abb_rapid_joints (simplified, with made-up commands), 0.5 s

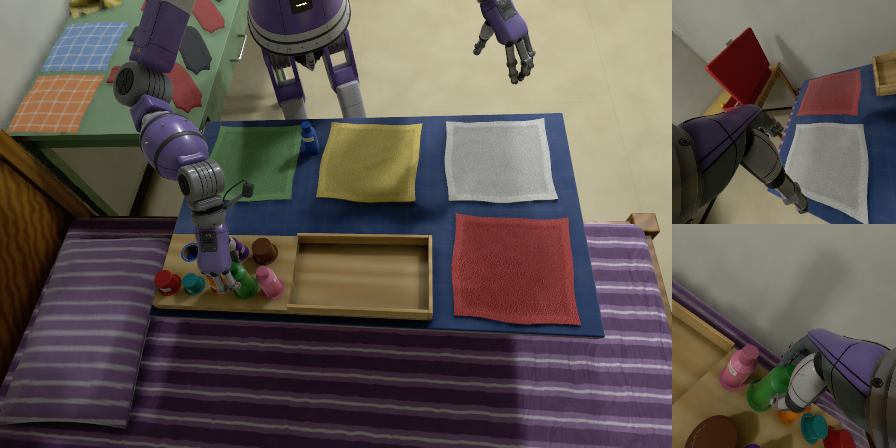R joints 61 42 -48 78 31 -62 47, 599 -311 109, 0 0 -100, 96 -29 0, 36, tips 15 19 124, 24 71 125, 6 70 125, -10 43 56. L joints 5 51 21 138 39 -95 42, 363 359 243, 0 0 -100, -94 -34 0, 96, tips 15 12 123, 21 -106 124, 4 -106 125, -13 -107 122. Torso joints 497. Base. Camera 1094 -92 992, -52 2 -85, 25 96 -13
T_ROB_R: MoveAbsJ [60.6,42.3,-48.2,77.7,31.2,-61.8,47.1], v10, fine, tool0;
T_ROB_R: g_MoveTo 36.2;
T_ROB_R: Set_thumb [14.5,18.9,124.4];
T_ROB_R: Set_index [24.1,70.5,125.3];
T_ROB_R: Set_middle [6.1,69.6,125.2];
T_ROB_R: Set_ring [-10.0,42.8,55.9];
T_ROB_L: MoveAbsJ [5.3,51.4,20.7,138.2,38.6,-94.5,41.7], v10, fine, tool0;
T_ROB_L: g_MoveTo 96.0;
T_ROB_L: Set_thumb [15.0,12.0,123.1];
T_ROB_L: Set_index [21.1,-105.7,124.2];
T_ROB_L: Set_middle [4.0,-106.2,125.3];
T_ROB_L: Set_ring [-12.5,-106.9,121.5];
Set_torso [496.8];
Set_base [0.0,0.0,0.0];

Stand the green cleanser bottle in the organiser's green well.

T_ROB_R: MoveAbsJ [59.8,41.5,-48.4,75.9,30.4,-60.0,47.1], v30, fine, tool0;
T_ROB_R: g_MoveTo 21.4;
T_ROB_R: Set_thumb [16.5,36.9,120.4];
T_ROB_R: Set_index [22.3,60.6,122.7];
T_ROB_R: Set_middle [6.0,61.9,123.1];
T_ROB_R: Set_ring [-10.0,42.8,55.8];
Set_base [0.1,0.2,0.0];
